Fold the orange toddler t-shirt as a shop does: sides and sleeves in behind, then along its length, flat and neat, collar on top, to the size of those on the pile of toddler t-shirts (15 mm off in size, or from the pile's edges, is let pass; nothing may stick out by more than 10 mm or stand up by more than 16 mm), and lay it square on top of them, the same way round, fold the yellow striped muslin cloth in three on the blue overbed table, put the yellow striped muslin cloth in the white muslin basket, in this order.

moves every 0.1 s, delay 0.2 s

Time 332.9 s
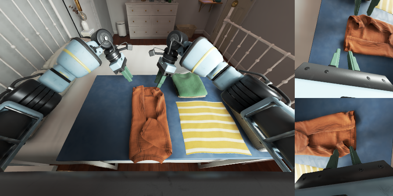C551 R512596348471592476475517595034e571556299 L477592356544589493500492400024e414559294 E500552

R492513499499487495500 L489497495
R494512498498487495500 L493499496499500499500
R497510497499489495500 L495500498
R500508496500494497500
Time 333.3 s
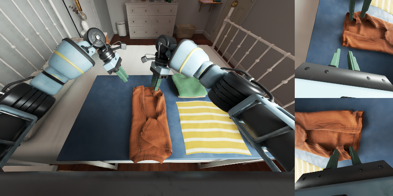C551 R509602347483594469458522588034e558554300 L472591354546589493500492400024e410561293 E500552

R503506495 L500499500
R504504495
R504502494500500500500
R503501494
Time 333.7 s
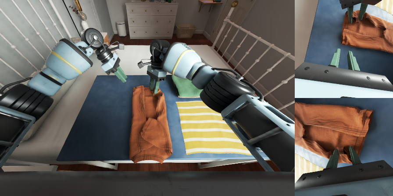C551 R509605345489594467452524584034e559555299 L471591354547588492500491400024e410561292 E500552

R503500494
R504500494
R504500494
hold
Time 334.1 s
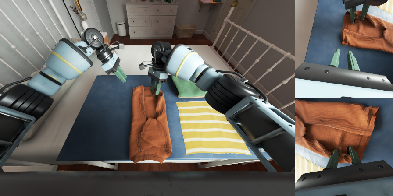C551 R511605342490594467452524584034e564557299 L471591354547588492500491400024e410561292 E500552

hold
hold
hold
R499500501500500500497
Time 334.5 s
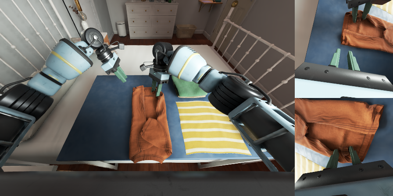C551 R511605341489594467452524584034e565558299 L471591354547588492500491400024e410561292 E500552

R497500502
R497500502500500500497
R498500502
R500500502500500500497
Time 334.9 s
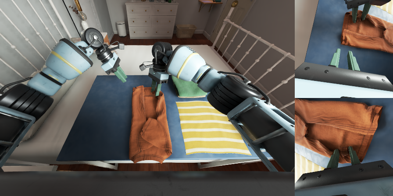C551 R510605342489594467452524584028e563557299 L471591354547588492500491400024e410561292 E500552

R499501502
R499501502500500500497
R499500502
R499500502500500500497
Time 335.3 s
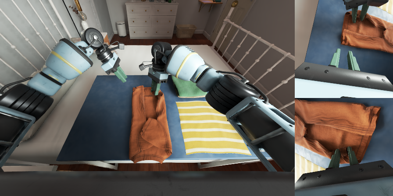C551 R510605343489594467452524584022e562557299 L471591354547588492500491400024e410561292 E500552

R498500502
R498500502500500500497
R499501503
R499501502500500500497
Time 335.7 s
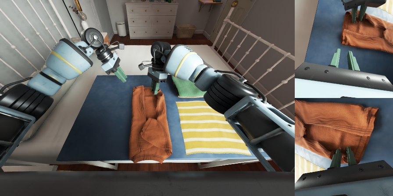C551 R509605344490594467452524584016e560556299 L471591354547588492500491400024e410561292 E500552

R499500502
R499500502500500500497
R499501502
R499501501500500500497
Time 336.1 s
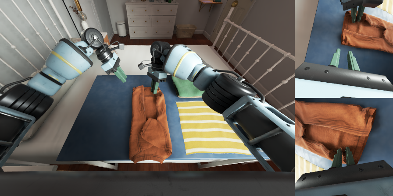C551 R509606345490594467452524584010e558556299 L471591354547588492500491400024e410561292 E500552

hold
R500500500500500500497
hold
hold
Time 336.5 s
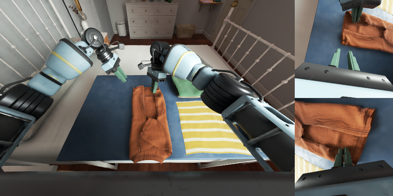C551 R509606345490594467452524584003e558556299 L471591354547588492500491400024e410561292 E500552

R500500500
R500498500500502501500
R501495501499505501507
R502494503498507502500
R502493504498509502500
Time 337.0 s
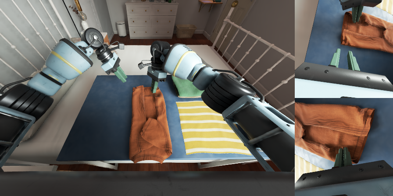C551 R509605345488593467454524586004e559556299 L471591354547588492500491400024e410561292 E500552

R501494504498510502500
R501495504498511502500
R502498505497512503500
R502499506497513503500
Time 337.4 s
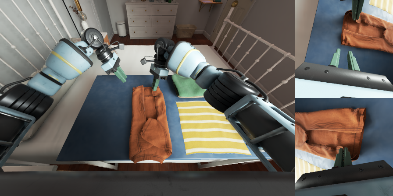C551 R510602347480592466467526591004e561555299 L471591354547588492500491400024e410561292 E500552

R502500507497513502500
R502501507497512502500
R502501506498511502500
R502501506498509502500
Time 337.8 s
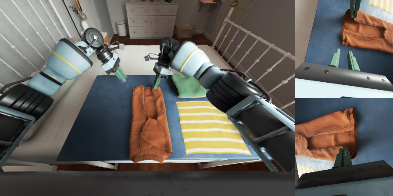C551 R510602350470589467483529594004e563556299 L471591354547588492500491400024e410561292 E500552

R501500505499506502500
R500500502499503501500
R500500500500501500500
hold
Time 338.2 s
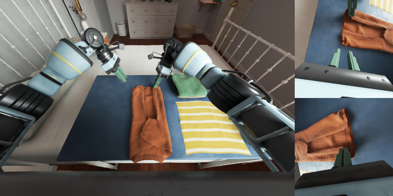C551 R511602351464588468492531595004e564556299 L471591354547588492500491400024e410561292 E500552

hold
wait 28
R499501501500501500500
R498503502500502499500
R497505503500502499500
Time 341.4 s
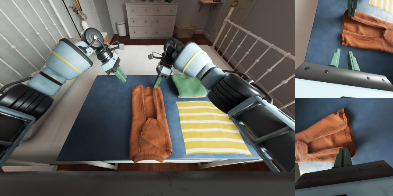C551 R511602351464588469492531595004e564557299 L471591354547588492500491400024e410561292 E500552

R496505503500503500500
R496505502
R497504502500502500500
hold
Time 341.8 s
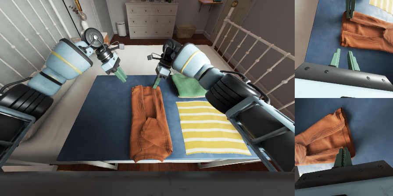C551 R509604352464588470496531595004e562557299 L471591354547588492500491400024e410561292 E500552

R500501501
hold
hold
R500500503503501500530 L501500500500500500510
R500499505505502500500
